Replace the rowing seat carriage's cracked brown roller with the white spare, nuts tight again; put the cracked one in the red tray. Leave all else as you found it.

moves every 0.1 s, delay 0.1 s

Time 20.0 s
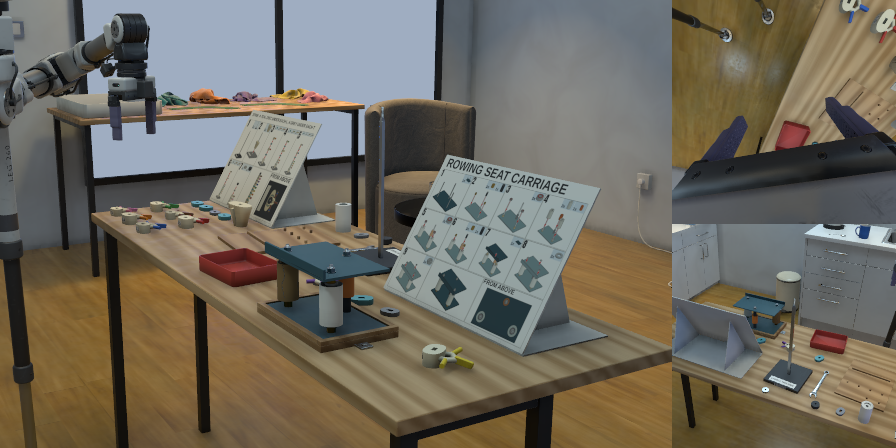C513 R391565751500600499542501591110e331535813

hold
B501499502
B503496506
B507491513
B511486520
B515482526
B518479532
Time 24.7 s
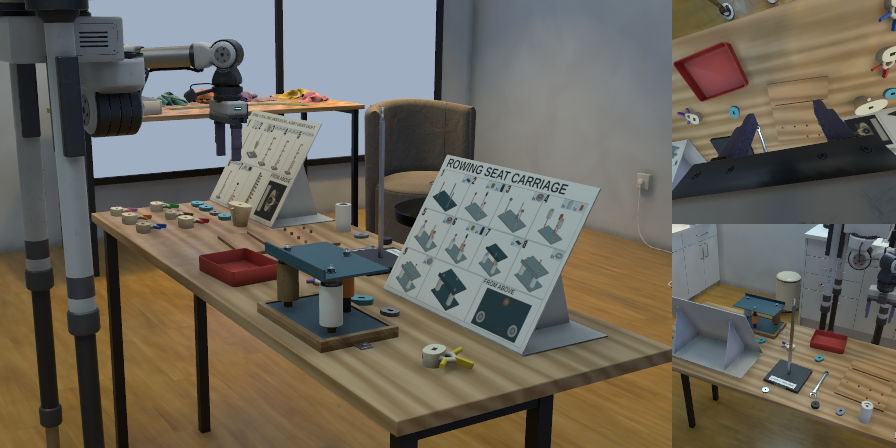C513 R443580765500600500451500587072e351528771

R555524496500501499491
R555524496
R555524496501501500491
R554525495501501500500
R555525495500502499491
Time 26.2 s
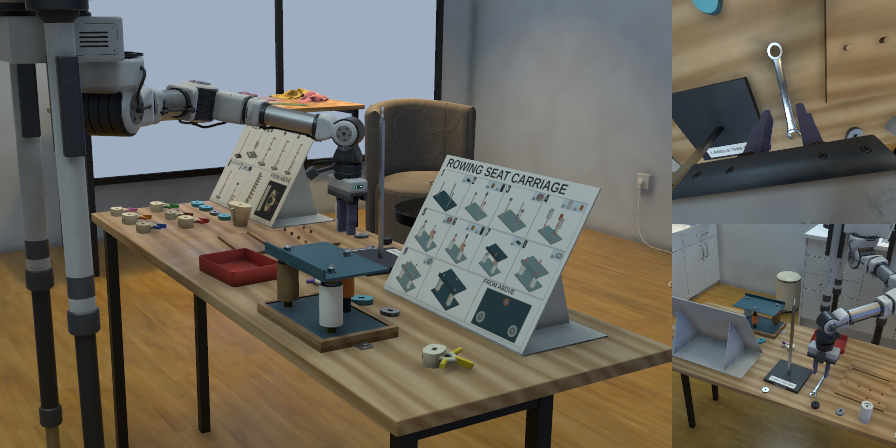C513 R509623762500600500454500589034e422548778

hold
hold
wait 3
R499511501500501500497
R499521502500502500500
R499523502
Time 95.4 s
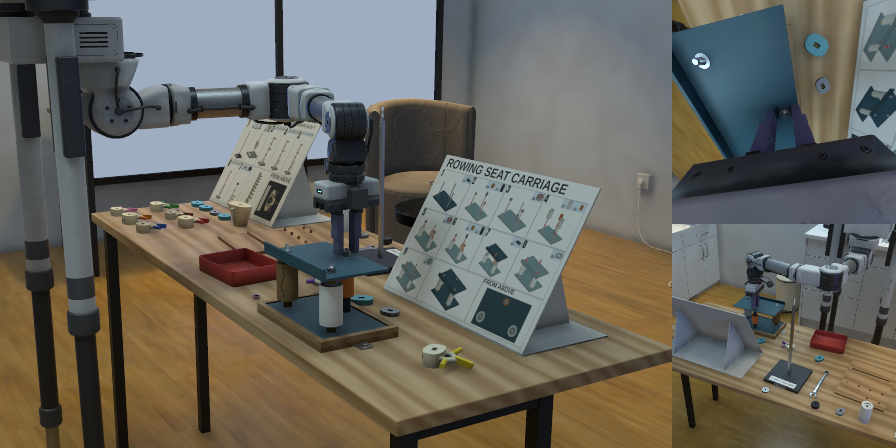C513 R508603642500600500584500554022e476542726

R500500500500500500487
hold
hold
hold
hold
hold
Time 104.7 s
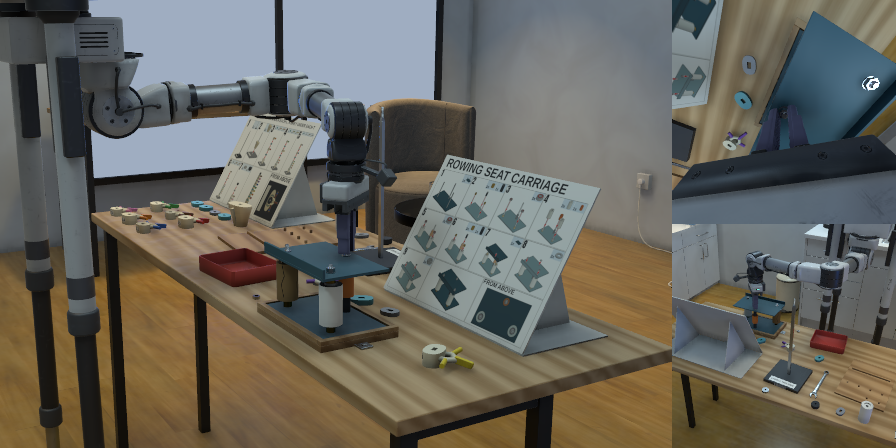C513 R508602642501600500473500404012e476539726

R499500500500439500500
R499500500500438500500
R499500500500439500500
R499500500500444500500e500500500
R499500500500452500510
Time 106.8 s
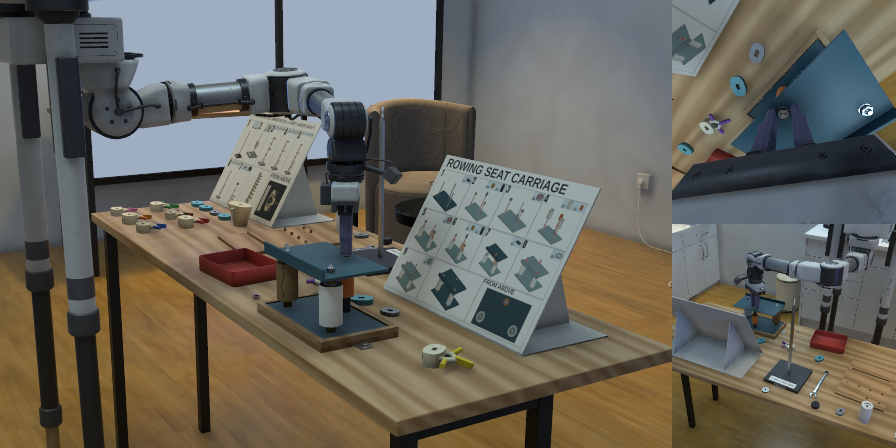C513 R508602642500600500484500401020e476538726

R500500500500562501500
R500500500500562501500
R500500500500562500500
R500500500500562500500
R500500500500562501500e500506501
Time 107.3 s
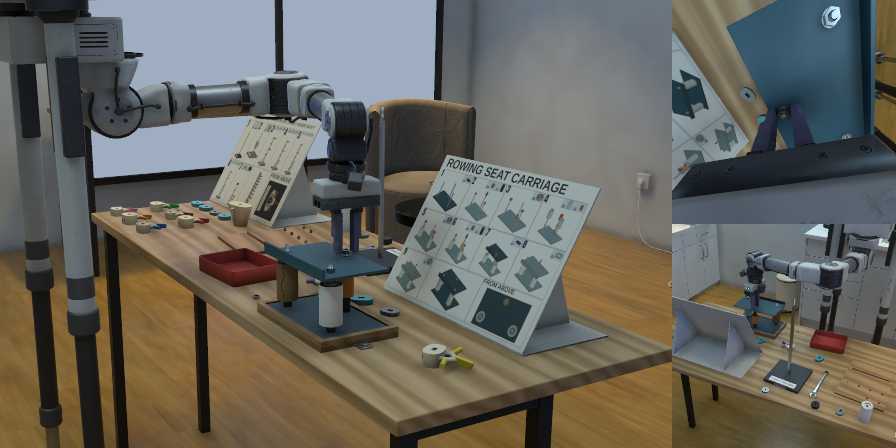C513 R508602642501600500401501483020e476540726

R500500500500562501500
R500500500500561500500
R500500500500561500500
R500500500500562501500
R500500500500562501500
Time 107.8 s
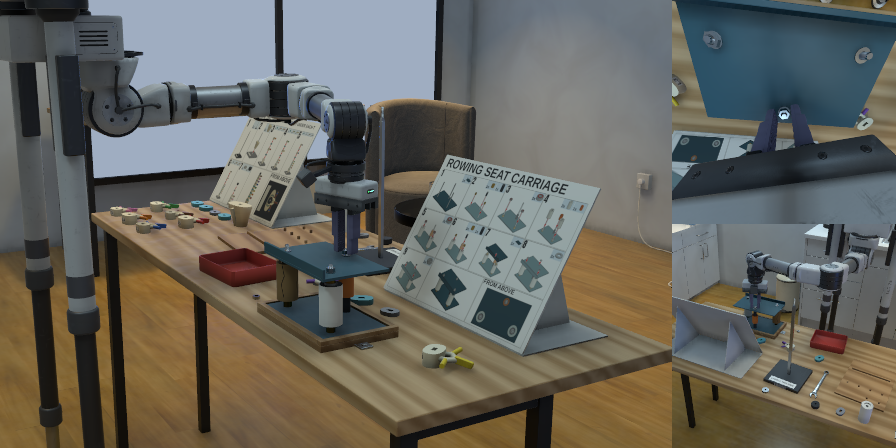C513 R508602642501600500433500574020e476541726

R500500500500562501500
R500500500500562500500e500503500
R500500500500561500500
R500500500500553500500
R500499500500542500489
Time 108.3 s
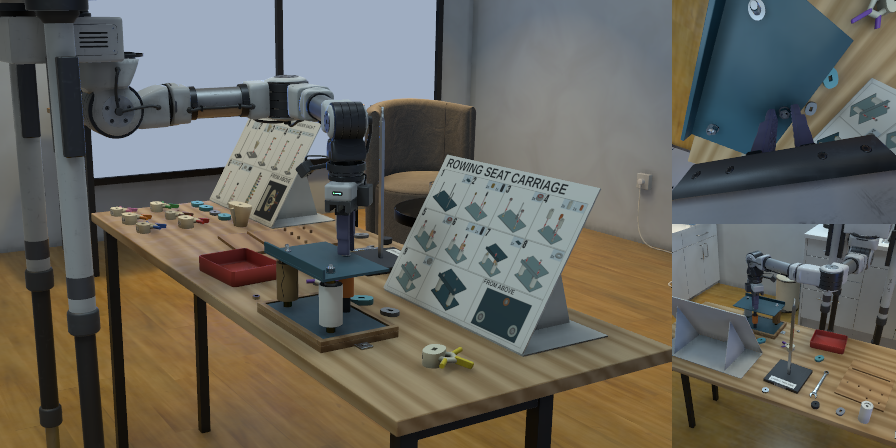C513 R508602642500600500547500588020e476542726

R500500500500525500500
hold
hold
hold
hold
R500500500500475500496
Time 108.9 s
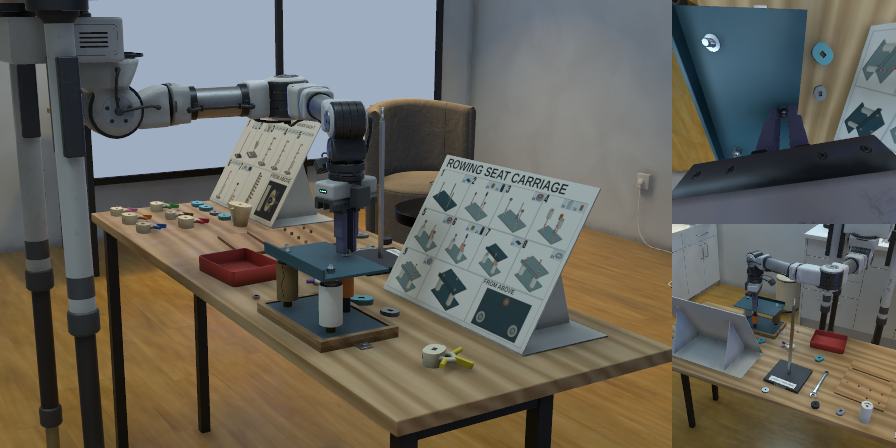C513 R508602642501600500571500570013e476542726

R500500500500450500500
R500500500500439500500e500501500
R500500500500439500500
R500500500500438500500
R500500500500438500500
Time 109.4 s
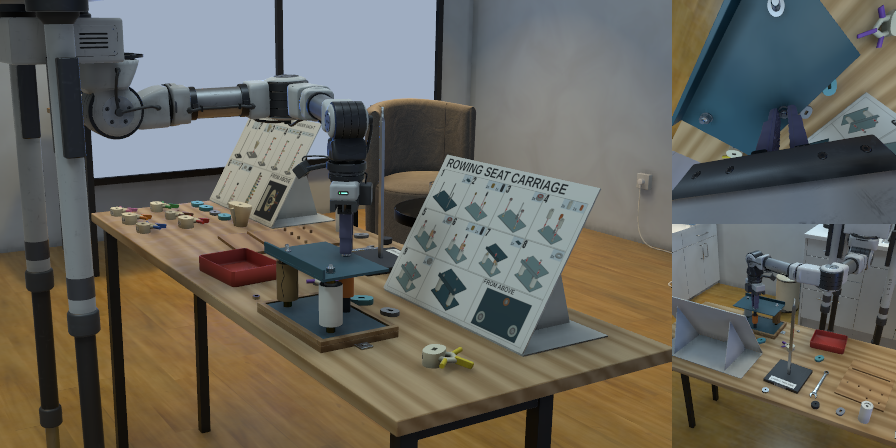C513 R508602642500600500500500600012e476541726

R500500500500438499500e500500500
R500500500500438499500
R500500500500438500500
R500500500500438500500
R500500500500438499500
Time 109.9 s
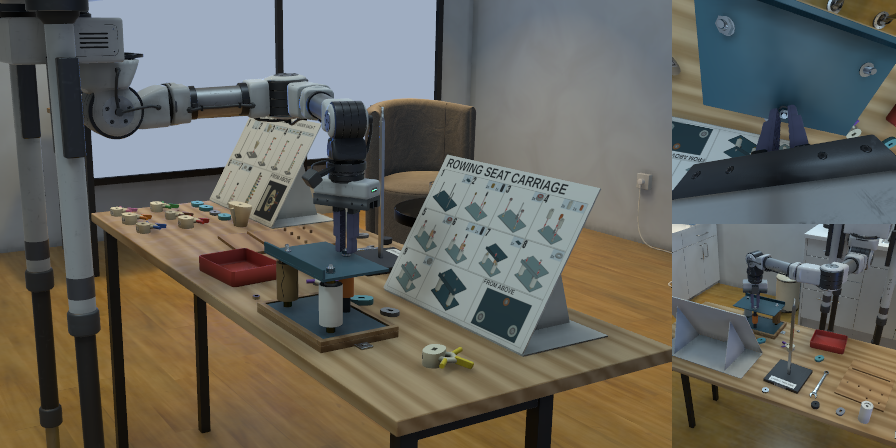C513 R508602642500600500405500532012e476540726

R500500500500438499500
R500500500500438500500e500500500
R500500500500438500500
R499500500500438500500
R499500500500439499500
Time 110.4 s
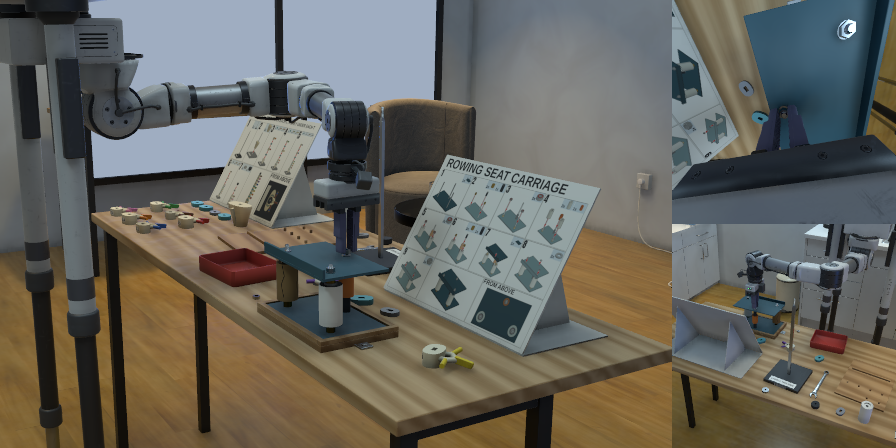C513 R508602642500600500430500429012e476539726

R499500500500439500500
R499500500500438500500e501500498
R499500500500438500500
R499500500500438500500
R499500500500438500500
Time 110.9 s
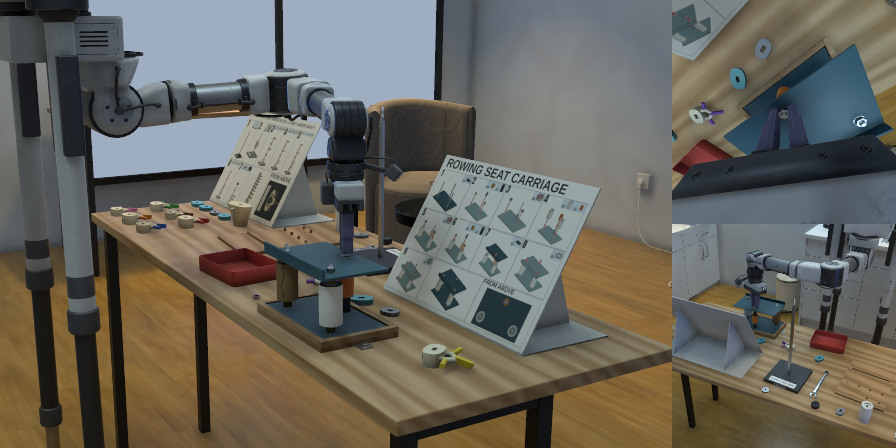C513 R508602642501600500523499403012e476538726

R499500500501440500500
R499500500501447500500
R499501500500457500510
R500501500500475500508
R500501500500491501500
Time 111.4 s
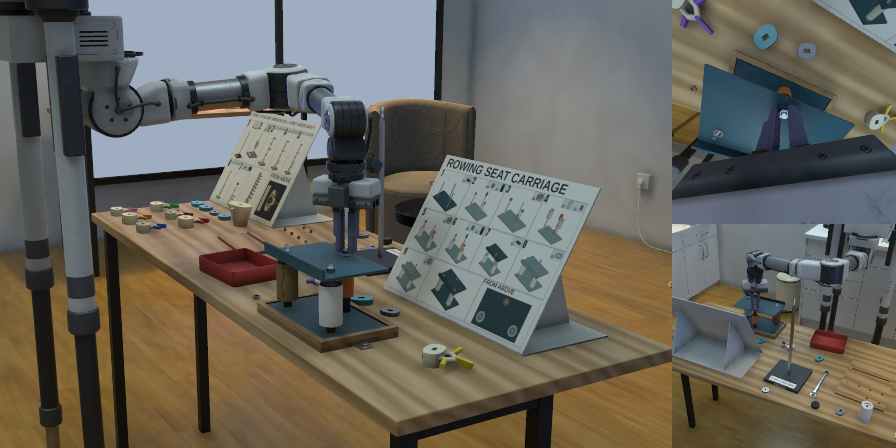C513 R508602642501600500594499466012e476536726

hold
R500500500
hold
hold
hold
R500500500500525500500
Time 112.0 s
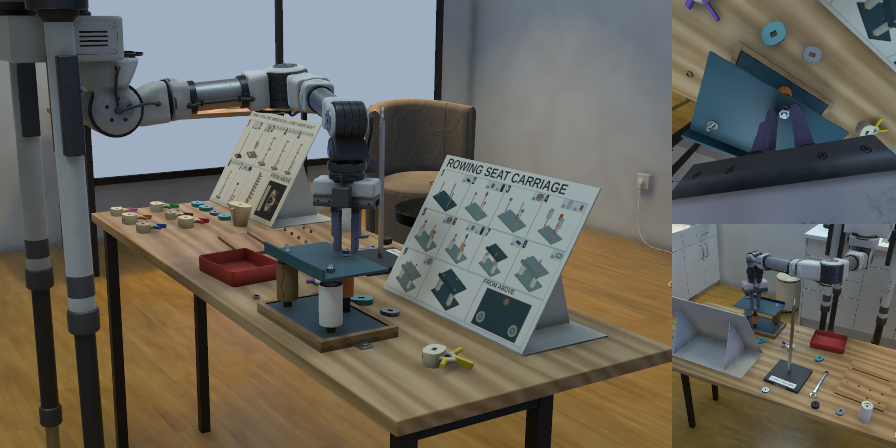C513 R508602642500600500596500474020e476536725

R500500500500550500500
R500500500500561500500e500507501
R500500500500562500500
R500500500500562500500
R500499500500562501500
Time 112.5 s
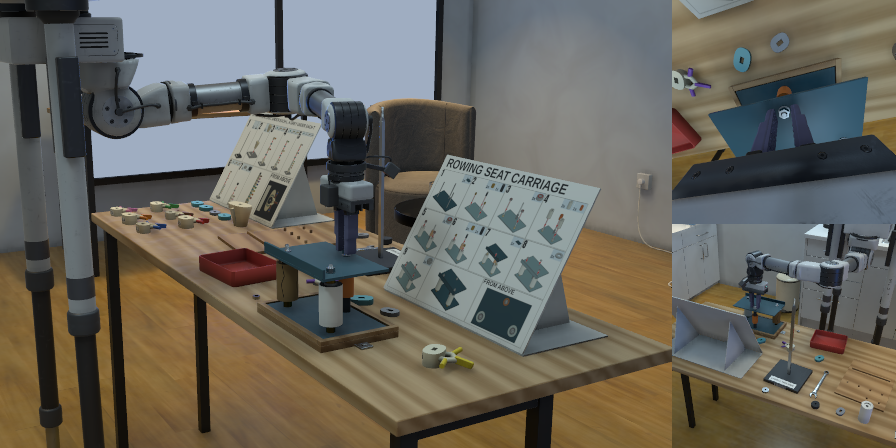C513 R508602642500600500539500408020e476538726

R500500500500562501500
R500500500499562501500
R500500500499562500500
R500500500500561500500
R500500500500561500500
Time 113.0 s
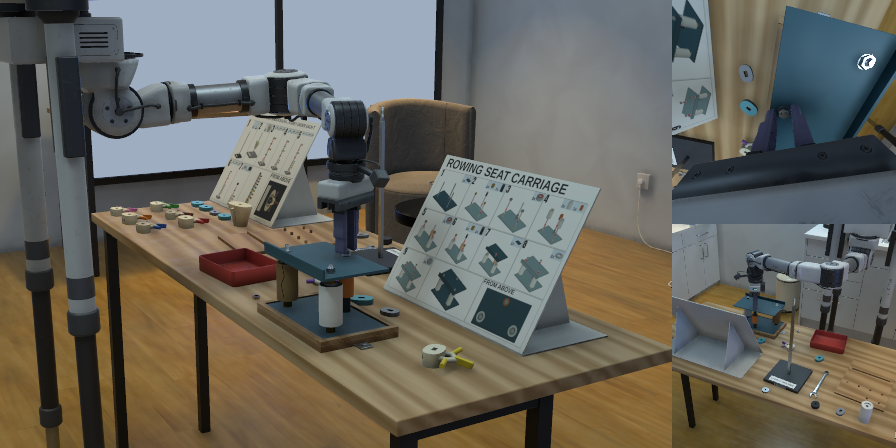C513 R508602642500600500434500425020e476539726

R500500500500562501500e500506501
R500500500500562501500
R500501500500562500500
R500500500500562500500
R500500500500562500500
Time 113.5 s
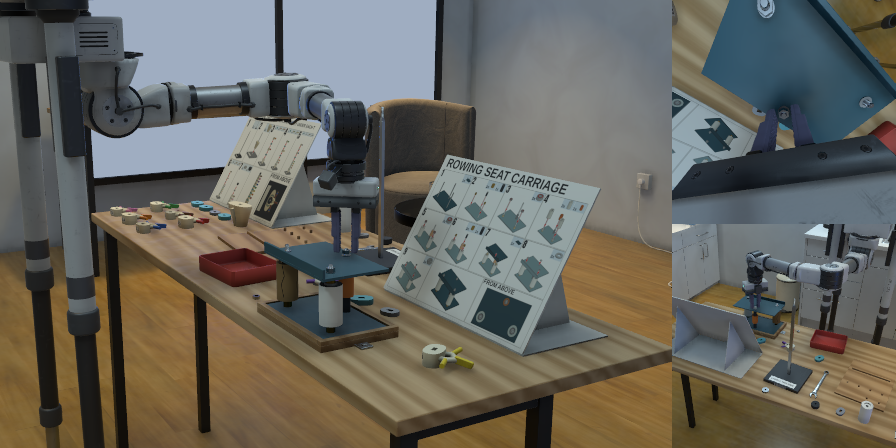C513 R508602642500600500407500538020e476541726

R500500500500562501500
R500500500500562501500
R500500500500562500500e500503500
R500500500500562500500
R500500500500562500500
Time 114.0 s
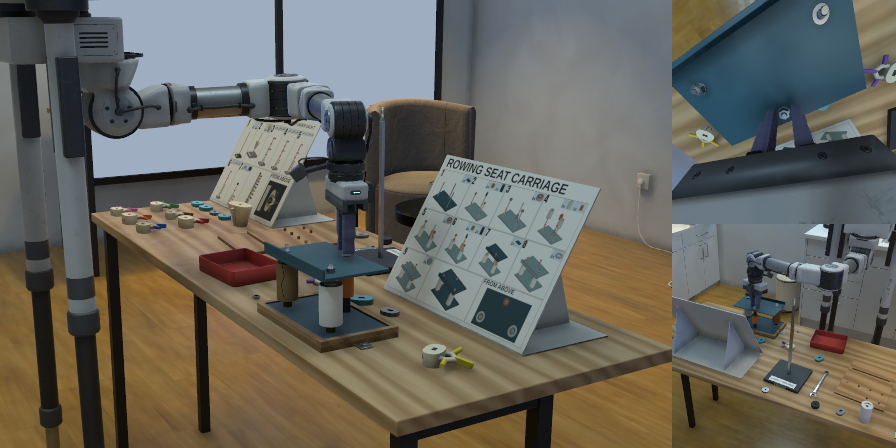C513 R508602642500600500483500599020e476541726

R501499499500560501500
R500500500500553501500
R500500500500543500489
R500500500500525500500
R500500500500509500500
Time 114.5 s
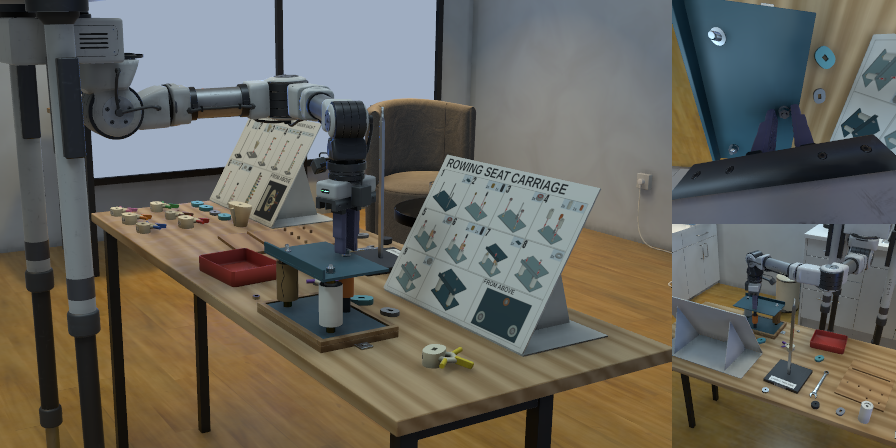C513 R508602642500600500569500572020e476542726

hold
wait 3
R500500500500500500496
hold
hold
R500500500500475500500e500504501
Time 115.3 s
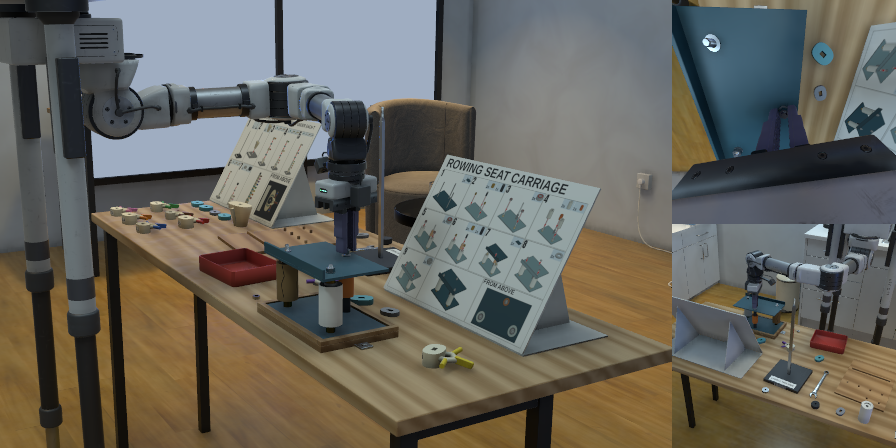C513 R508602642500600500571500570012e476541726

R500500500500450500500
R500500500500439500500
R500500500500438499500
R500500500500438499500
R500500500500438500500
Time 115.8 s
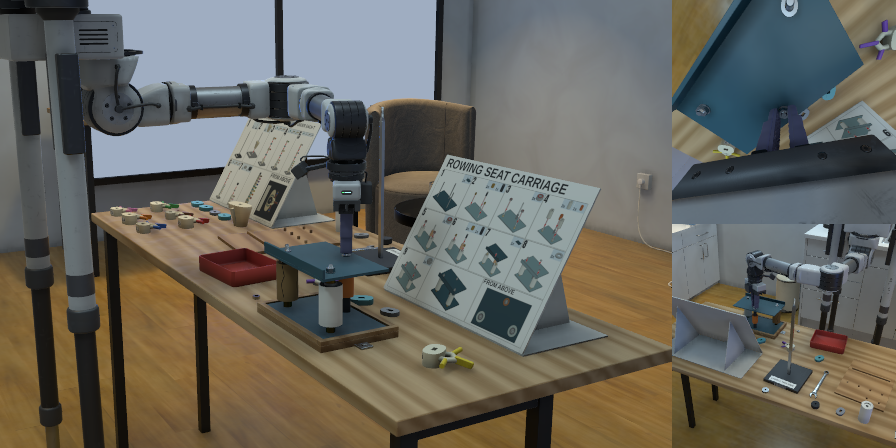C513 R508602642501600500488500599012e476542726

R500500500500438500500
R500500500500438500500
R500500500500438500500
R500500500500438500500
R500500500500438499500
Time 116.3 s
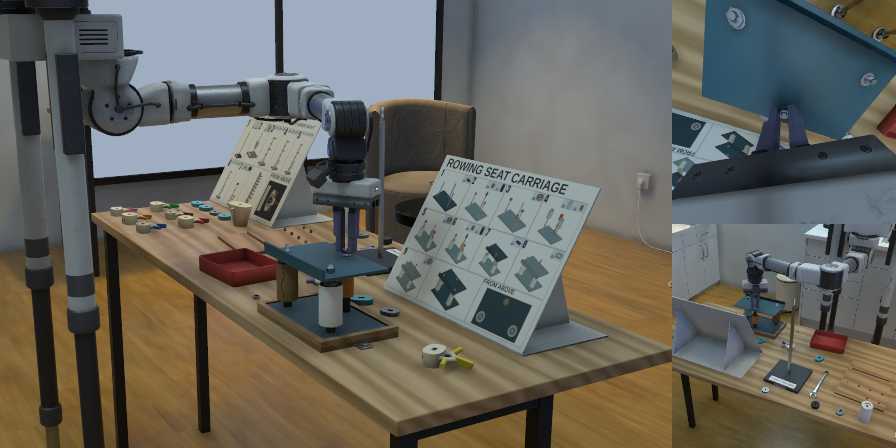C513 R508602642500600500405500532012e476541726

R500500500500438499500
R500500500500438500500
R500500500500438500500
R500500500500439500500
R500500500500439500500
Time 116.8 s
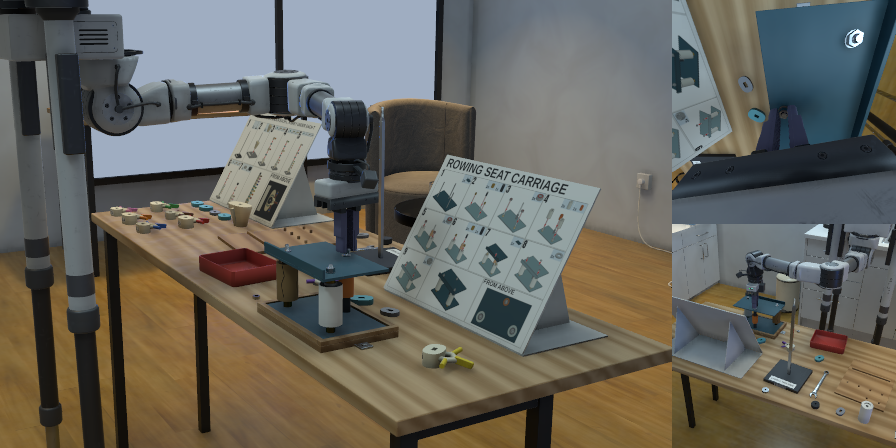C513 R508602642500600500430500429012e476539726

R500500500501438500500e500499499
R499500500501438499500
R499500500500438499500
R499500500500438500500
R500500500500438500500
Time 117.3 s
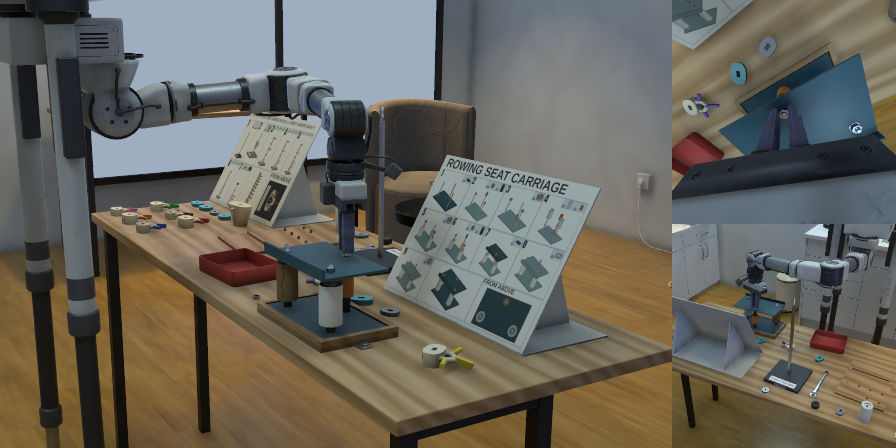C513 R508602642501600500534499406012e476538726

R500500500500440500500e500498500
R500500500500447500500
R499500500500457500510
R499500500500475500508
R500500500500491500500
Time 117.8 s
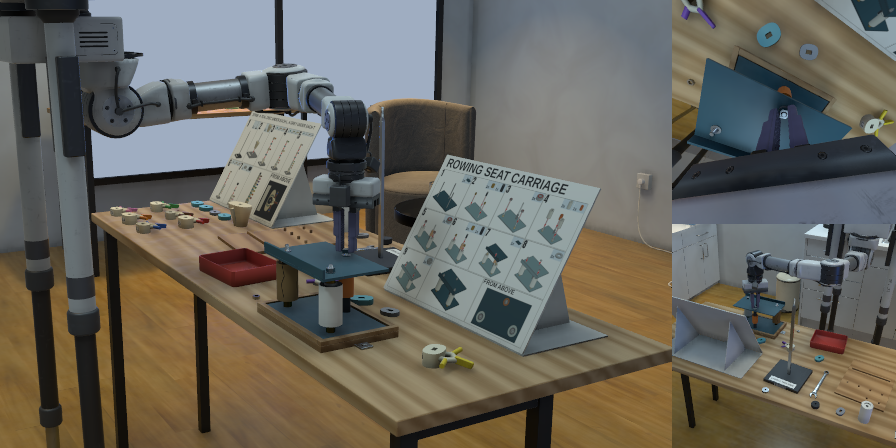C513 R508602642501600500596499471012e476536726

hold
R500500500
hold
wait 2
R500500500500525500500
R500500500500550500500
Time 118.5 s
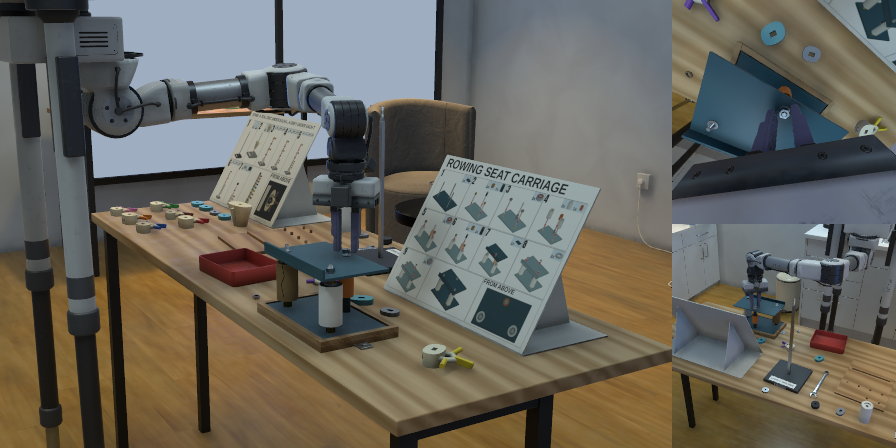C513 R508602642500600500592499461020e476536726

R500500500500561501500e501508499
R500500500500561501500
R500500500500562500500
R500500500500562500500
R500500500500562500500
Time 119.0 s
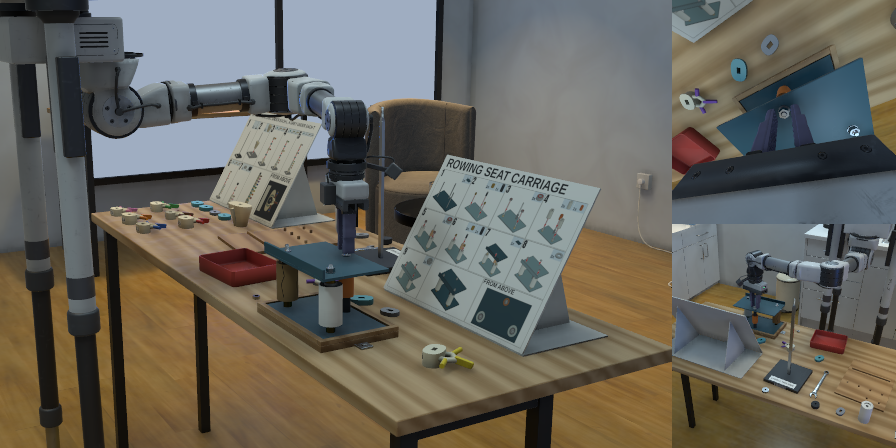C513 R508602642500600500517500401020e476538726

R500500500500562500500
R500500500500562500500
R500500500500562501500
R500500500500562501500
R500500500500562501500e500506501
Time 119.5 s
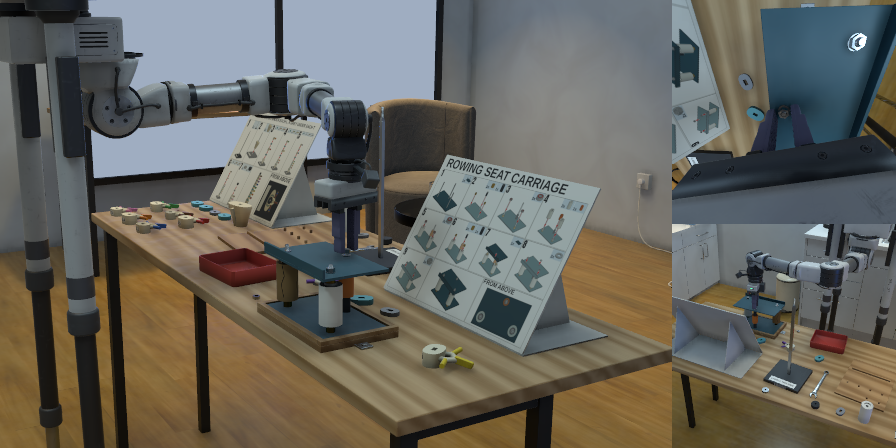C513 R508602642500600500419500442020e476539726

R500500500500562501500
R500500500500561500500
R500500500499561500500
R500500500500562501500
R501500500500562501500
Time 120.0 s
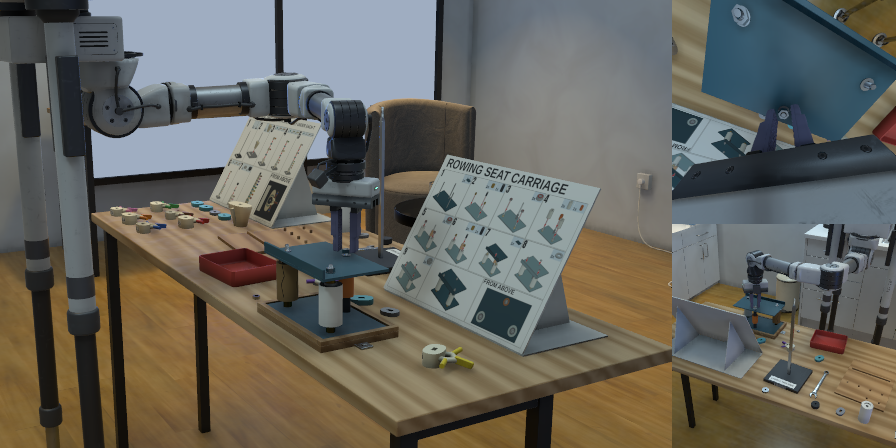C513 R508602642500600500412500548020e476541726

R500500500500562500500
R500500500500562500500e500503500
R500500500500562500500
R500500500500562501500
R500500500500560501500
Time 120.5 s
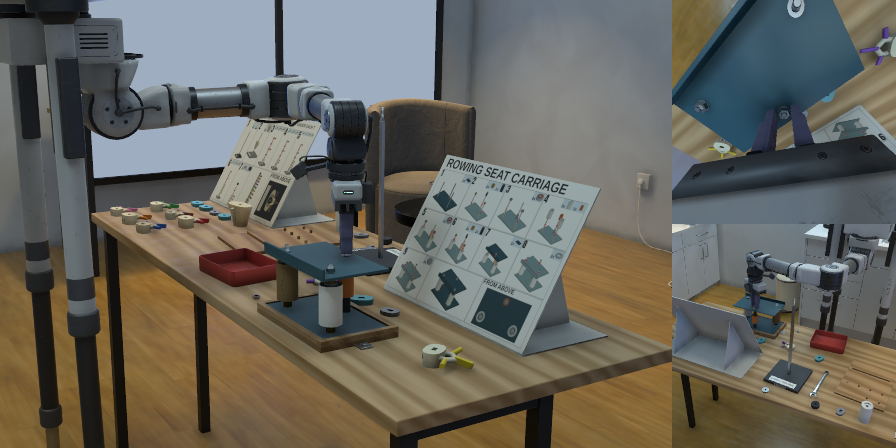C513 R508602642500600500505500600020e476542726

R500500499500553500500
R500500500500543500489
R500500500500525500500
R500500500500509500500
hold
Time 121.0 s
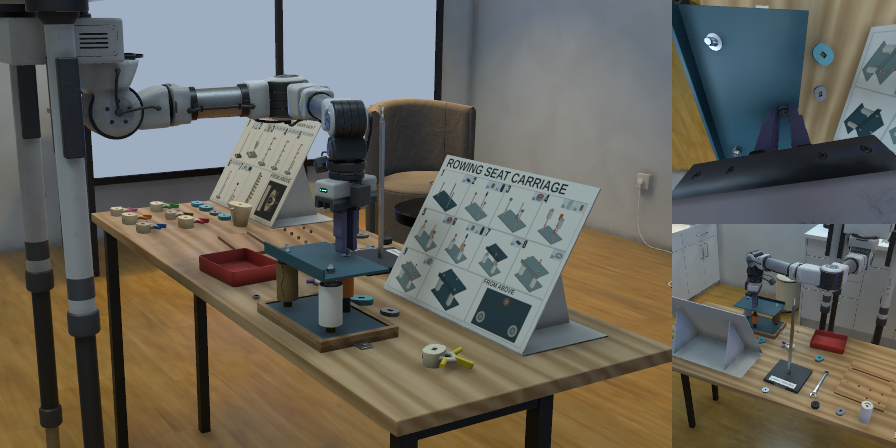C513 R508602642500600500571500571013e476542726

hold
hold
R500500500500475500494
R500500500500450500500e500501500
R500500500500439500500
R500500500500439500500
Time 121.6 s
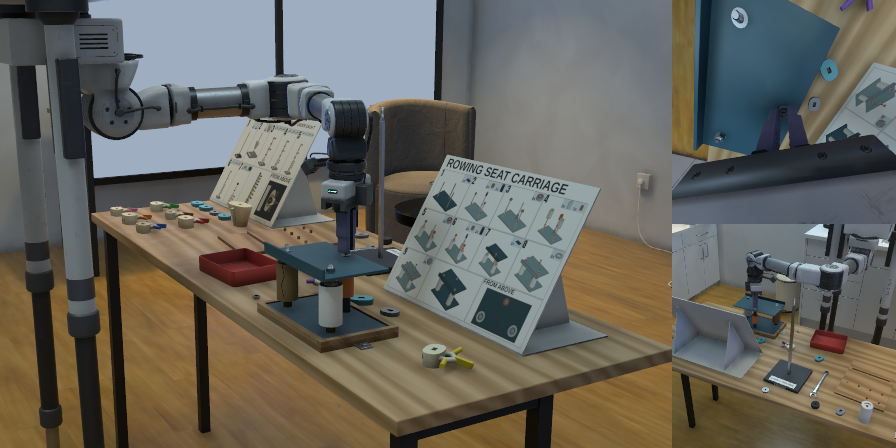C513 R508602642500600500522500598012e476542726

R500500500500438499500e500499500
R500500500500438499500
R500500500500438500500
R500499500500438500500
R500499500500438500500
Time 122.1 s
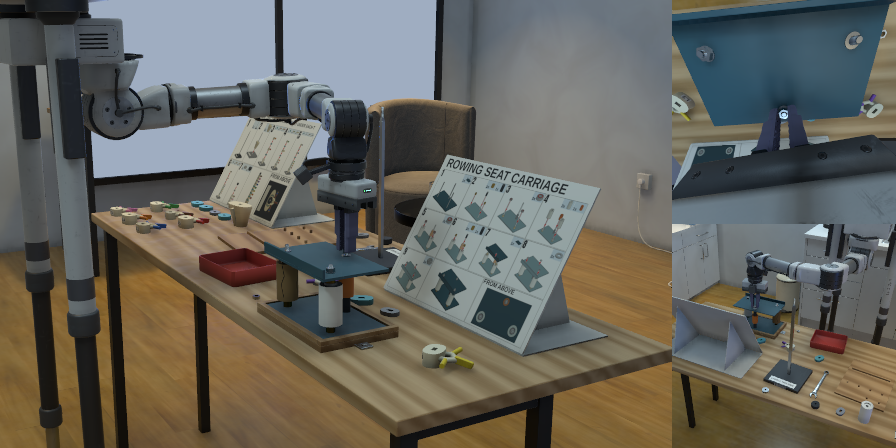C513 R508601642500600500429500570012e476541726

R500499500500438499500e500499500
R500499500500438499500
R500499500500438499500
R500498500500438500500
R500498500500438500500
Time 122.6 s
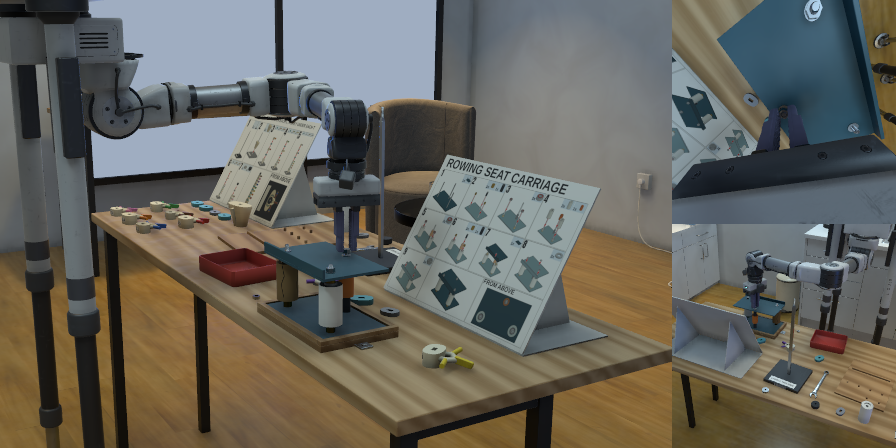C513 R508601642500600500406500466012e476540726

R500498500500438499500e500499500
R500498500500440499500
R500498500500449500500
R499499500500461500500
R499501500500478500500
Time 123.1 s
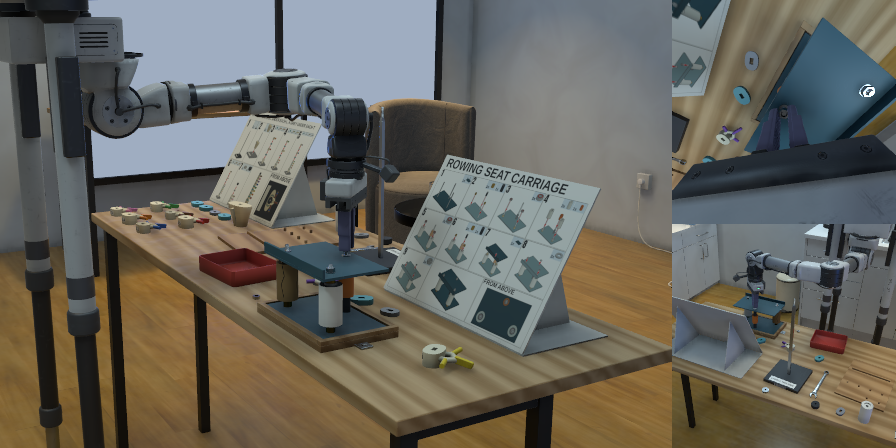C513 R508601642500600500479500402012e476539726

R500501500500492500500
R500500500
hold
R500498500
R499490501
R498482503500502500500
